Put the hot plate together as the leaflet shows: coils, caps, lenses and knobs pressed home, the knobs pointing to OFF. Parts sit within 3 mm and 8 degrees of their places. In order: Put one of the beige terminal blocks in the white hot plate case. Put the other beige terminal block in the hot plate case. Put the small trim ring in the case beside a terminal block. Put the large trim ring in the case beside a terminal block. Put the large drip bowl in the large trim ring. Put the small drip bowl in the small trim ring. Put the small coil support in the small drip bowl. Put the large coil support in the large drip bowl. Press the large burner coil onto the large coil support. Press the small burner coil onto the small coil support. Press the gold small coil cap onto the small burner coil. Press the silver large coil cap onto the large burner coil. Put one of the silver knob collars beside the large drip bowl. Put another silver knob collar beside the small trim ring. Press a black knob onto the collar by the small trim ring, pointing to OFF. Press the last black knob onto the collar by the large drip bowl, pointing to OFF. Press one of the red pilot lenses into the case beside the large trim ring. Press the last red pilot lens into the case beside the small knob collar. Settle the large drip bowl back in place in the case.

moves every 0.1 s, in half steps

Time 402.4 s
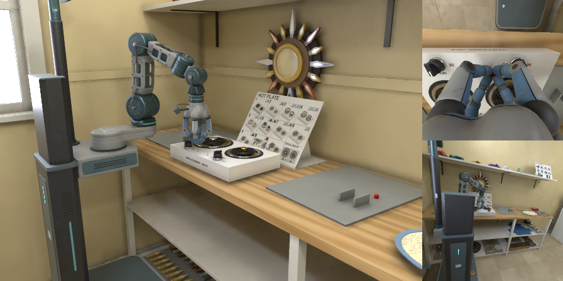C515 R487603627499600501514499599009t500486656i514500657m500514657r486500656e431505659

R498536490
hold
hold
hold
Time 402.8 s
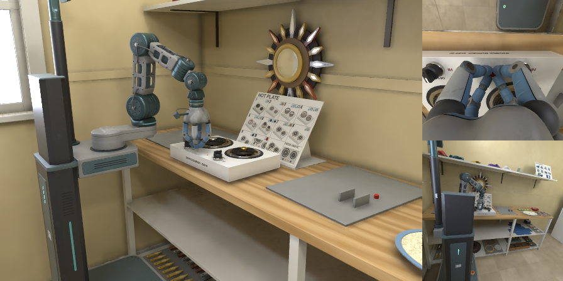C515 R487606627500600500514500599009t500486656i514500657m500514657r486500656e433505657

hold
hold
R502504500
R502506500
R502508500
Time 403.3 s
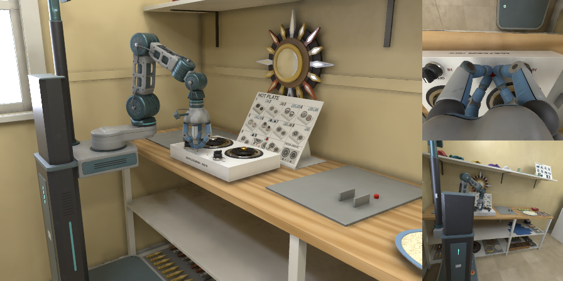C515 R487607627500600500514500599009t500486656i514500657m500514657r486500656e433505657

R500508500
R500508500t500509496i483499491m500483490r516499492
R500508500
R500508500
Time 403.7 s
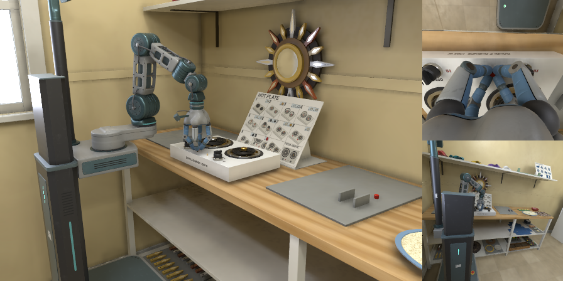C515 R487609627500600500515500599009t500486657i514500657m500514656r486500657e434505657

R500508500i483499490r516499491
R500506500i483499490r516499491
R500506500i483499490r516499491
R500506500i483499490r516499491
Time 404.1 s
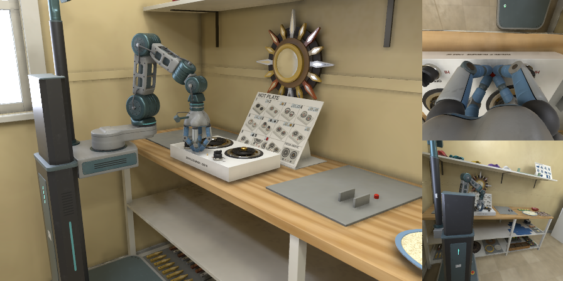C515 R487610627500600500514500599009t500486657i514500657m500514656r486500657e435505656

R500500500i483499490r516499491
Ri483499490r516499491
Ri484499490r516499491
Ri483498490r516498491
Ri483498491r516498491
Ri483498491r516498491
Ri484498491m500484491r515498491
Rt500504498i492499496m500492496r507499496
Rt500499500i500500499m500501500r499500500
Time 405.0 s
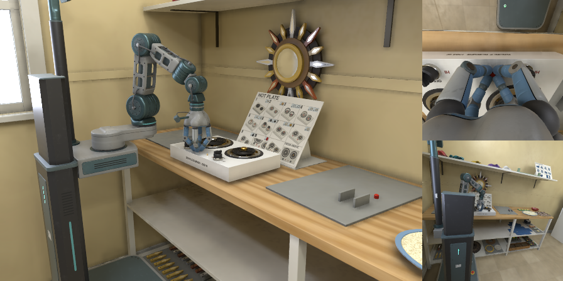C515 R487610627500600500515500599009t500486657i514500657m500514656r486500656e435505656

Rt500497500i502500500m500502500r498500500
Rt500496500i504500500m500504500r496500500
Rt500493500i507500500m500507500r493500500
Ri507500500m500507500
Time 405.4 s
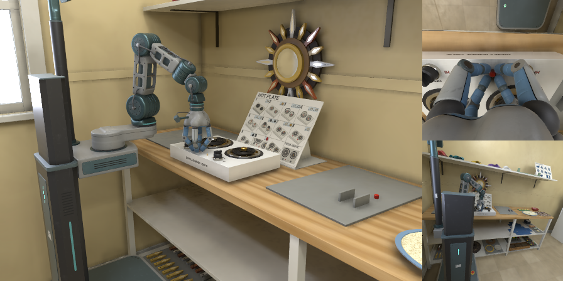C515 R487610627500600500515500599021t500480657i520500657m500520657r480500657e435505656

Rm500504501
Ri502500501
R500494500
R498486500m500499500
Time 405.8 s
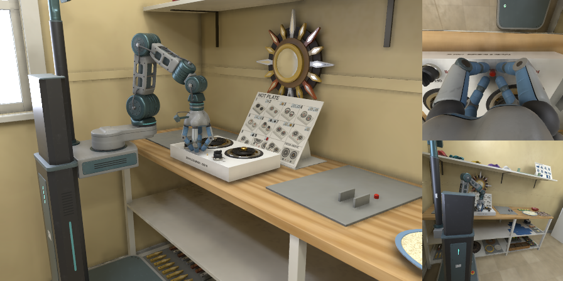C515 R487609627500600500515500599026t500478657i523500658m500523658r477500657e435505657

R498484500t500504501i495500500m500495500r504500501
Rm500495500
Rt500504500i495500500m500495500
Rt500506500i495500500m500495500r505500500
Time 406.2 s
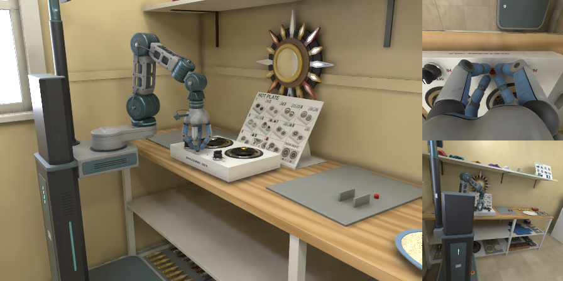C515 R487608627500600500515500599017t500482658i518500658m500518658r481500658e433505657

Rt500504498i495500497m500494497r506500497
Rt500513493i480500489m500480489r521500489
Rt500505497i492500496m500492496r509500496
Rt500511495i484500491m500484491r516500491
Rt500503499i494500497m500494497r506500497
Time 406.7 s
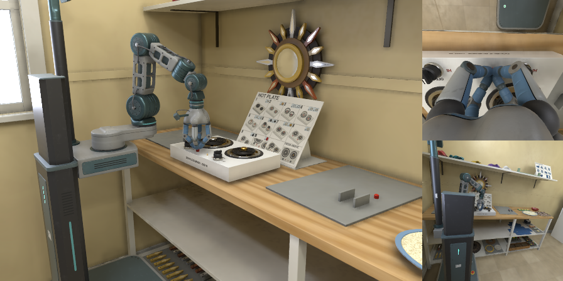C515 R487608627500600500515500599002t500489655i511500654m500510655r489500655e433505657

Rt500499501i501500501m500501501r499500501
Rt500495503i506500503m500506503r494500503
Rt500498501i501500501m500501501r499500501
Rt500501500i499500500m500499500r502500500
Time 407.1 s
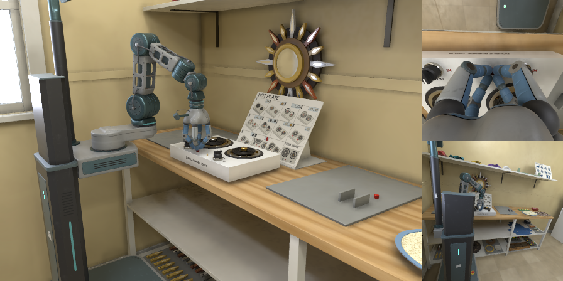C515 R487608627500600500515500599008t500486657i514500656m500514656r486500657e433505657

Rt500505498i493500497m500493497r507500497
R500502500t500503499i497500498m500496498r504500498
R500506500t500502499i496500498m500495498r504500498
R500512500t500500502i499500502m500498502r497500502
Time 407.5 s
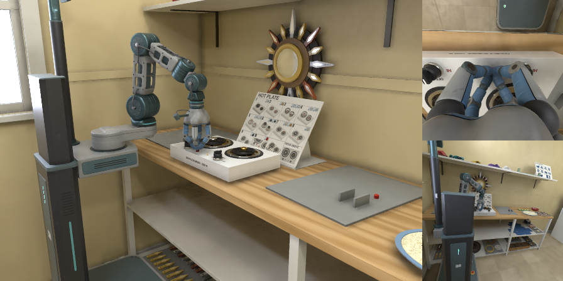C515 R487608627500600500514500599004t500488656i512500655m500511656r488500656e434505657

R500516500t500497502i504500503
R500522500t500502499i497500498m500496498r505500498
R500530500i496500497
R498530498
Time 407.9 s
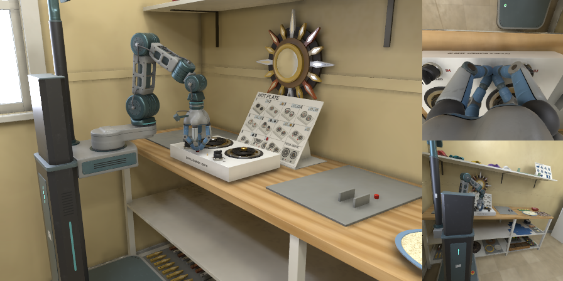C515 R487609627500600500514500599004t500488656i512500656m500511656r488500657e434505657

hold
hold
R498510500i497500499m500497499r504500498
R498494500t500501500i499500500m500499500r501500500
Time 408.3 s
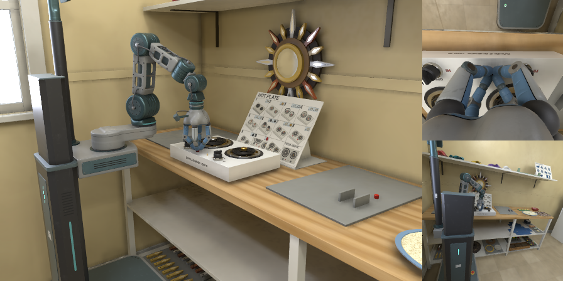C515 R487608627500600500514500599004t500488656i512500656m500511655r487500656e434505657

R500492500t500499500i501500500m500501500r499500500
Rt500497500i503500500m500503500r497500500
Rt500495500i504500500m500505500r495500500
R500500498t500495501i505500501m500506501r495500501
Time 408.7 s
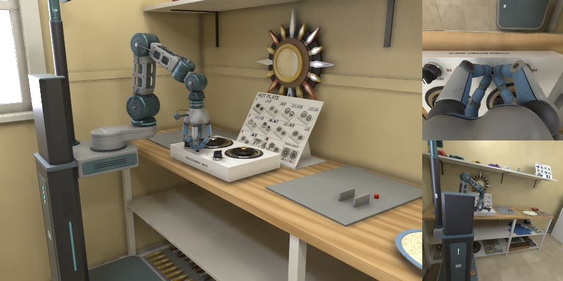C515 R487608627500600500515500599011t500484656i515500656m500515656r484500657e433505657

Rt500496501r496500501
R498488500i503500502
R500468500i502500501m500502501
R500454500t500492500i508500501m500508501r492500500
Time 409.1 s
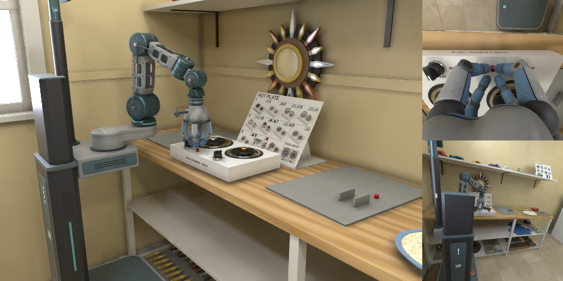C515 R487605627500600500515500599018t500481657i519500657m500518657r481500657e432505658

R500454500i508500500m500508501
R500466500
hold
hold
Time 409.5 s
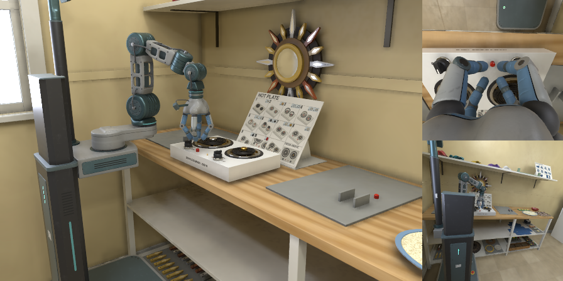C515 R487598627500600500515500599033t500474657i526500657m500526658r474500657e429505659

hold
hold
hold
B499500503
B498500508
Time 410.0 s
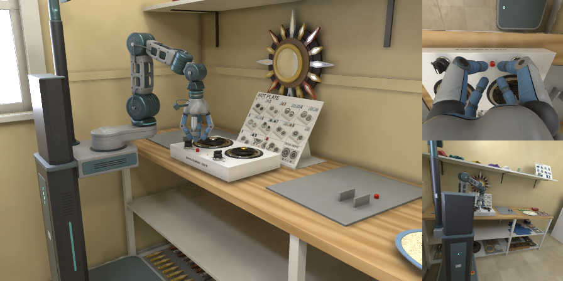C515 R487598627500600500514500599033t500474657i527500657m500526658r474500657e429505659

B497500515
B495500521
B493500526
B492500531
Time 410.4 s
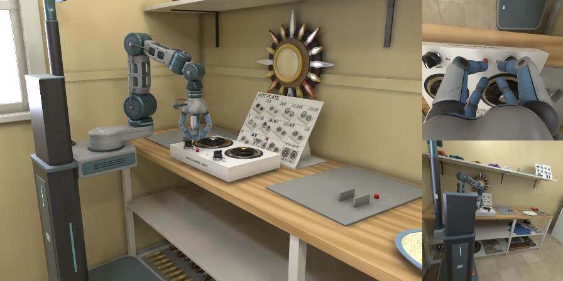C515 R485598633500600500507500600033t500474657i527500657m500526658r474500657e426505661

R500500502 B491500536
B490500542
B488499547
B487499552
